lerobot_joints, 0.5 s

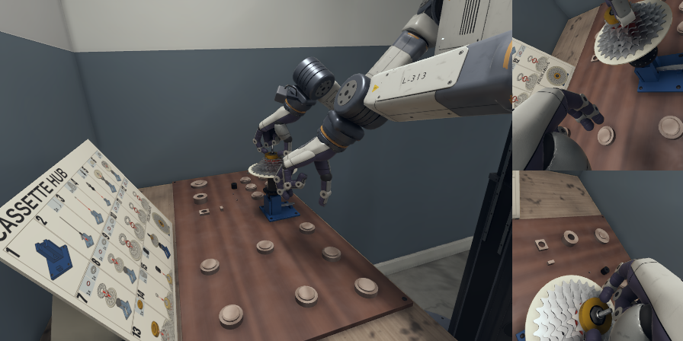R joints 38 0 -55 91 -7 -109 80, 539 12 999, 1 0 -100, 85 -53 0, 20, tips 16 23 106, 17 70 107, 6 45 63, -10 43 56, -22 42 50. L joints 51 59 -82 121 30 -51 52, 462 178 963, 0 0 -100, -91 42 0, 61, tips 15 -8 124, 24 -85 125, 6 -85 125, -10 -40 66, -21 -39 60. Torso joints 855. Base. Camera 488 693 1210, 13 -93 -34, -99 -13 -5
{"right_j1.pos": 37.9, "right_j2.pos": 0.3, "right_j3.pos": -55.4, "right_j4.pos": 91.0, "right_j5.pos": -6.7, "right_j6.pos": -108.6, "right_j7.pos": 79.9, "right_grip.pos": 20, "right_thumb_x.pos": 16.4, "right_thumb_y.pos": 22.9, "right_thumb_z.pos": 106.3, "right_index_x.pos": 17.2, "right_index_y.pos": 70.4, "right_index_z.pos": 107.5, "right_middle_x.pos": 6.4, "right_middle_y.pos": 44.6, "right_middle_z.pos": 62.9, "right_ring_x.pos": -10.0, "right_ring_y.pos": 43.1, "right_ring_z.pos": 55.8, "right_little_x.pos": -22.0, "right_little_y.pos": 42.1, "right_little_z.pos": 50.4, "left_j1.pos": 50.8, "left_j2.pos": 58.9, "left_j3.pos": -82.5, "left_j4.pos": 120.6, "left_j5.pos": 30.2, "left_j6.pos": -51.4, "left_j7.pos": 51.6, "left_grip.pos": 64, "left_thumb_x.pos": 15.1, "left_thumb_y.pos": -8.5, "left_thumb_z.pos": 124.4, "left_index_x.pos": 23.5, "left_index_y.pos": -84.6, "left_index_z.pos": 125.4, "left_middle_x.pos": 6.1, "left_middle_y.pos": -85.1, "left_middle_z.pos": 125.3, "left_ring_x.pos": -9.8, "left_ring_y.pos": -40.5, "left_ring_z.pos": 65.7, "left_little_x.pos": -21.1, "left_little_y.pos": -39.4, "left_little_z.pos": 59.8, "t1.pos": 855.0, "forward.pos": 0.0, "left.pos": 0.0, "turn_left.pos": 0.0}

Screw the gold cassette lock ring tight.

{"right_j1.pos": 37.8, "right_j2.pos": 2.2, "right_j3.pos": -55.8, "right_j4.pos": 93.0, "right_j5.pos": -4.5, "right_j6.pos": -105.8, "right_j7.pos": 75.9, "right_grip.pos": 30, "right_thumb_x.pos": 15.1, "right_thumb_y.pos": 15.4, "right_thumb_z.pos": 107.3, "right_index_x.pos": 16.2, "right_index_y.pos": 77.8, "right_index_z.pos": 107.5, "right_middle_x.pos": 6.4, "right_middle_y.pos": 43.6, "right_middle_z.pos": 65.9, "right_ring_x.pos": -10.0, "right_ring_y.pos": 42.1, "right_ring_z.pos": 57.8, "right_little_x.pos": -21.5, "right_little_y.pos": 41.7, "right_little_z.pos": 50.7, "left_j1.pos": 50.8, "left_j2.pos": 58.8, "left_j3.pos": -82.5, "left_j4.pos": 120.6, "left_j5.pos": 30.2, "left_j6.pos": -51.5, "left_j7.pos": 51.6, "left_grip.pos": 64, "left_thumb_x.pos": 15.2, "left_thumb_y.pos": -7.9, "left_thumb_z.pos": 124.4, "left_index_x.pos": 23.5, "left_index_y.pos": -84.8, "left_index_z.pos": 125.4, "left_middle_x.pos": 6.0, "left_middle_y.pos": -84.9, "left_middle_z.pos": 125.6, "left_ring_x.pos": -9.9, "left_ring_y.pos": -40.5, "left_ring_z.pos": 65.0, "left_little_x.pos": -20.8, "left_little_y.pos": -39.5, "left_little_z.pos": 60.0, "t1.pos": 854.9, "forward.pos": 0.0, "left.pos": -0.1, "turn_left.pos": 0.0}
